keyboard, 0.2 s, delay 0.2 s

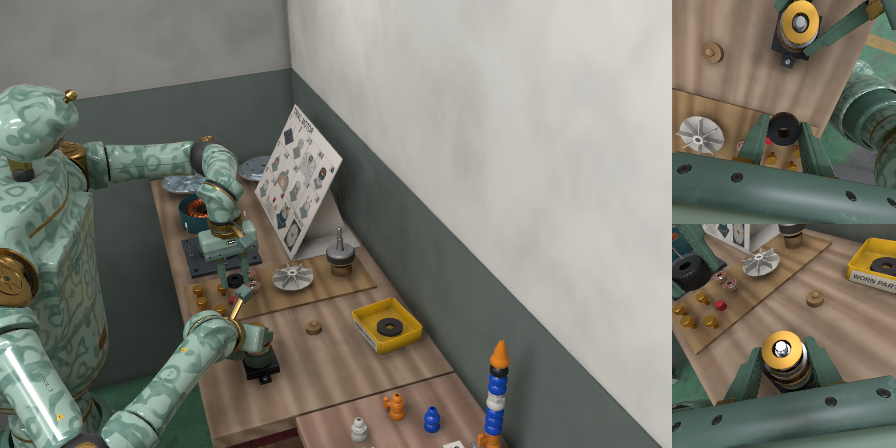R -204 886 1091, 24 60 76, 95 -1 -30, 49. L -250 819 1192, 1 100 1, -93 2 -37, 35. Camera 973, -2 50 86, 100 4 0

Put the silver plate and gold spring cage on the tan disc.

R> x10 L> x10
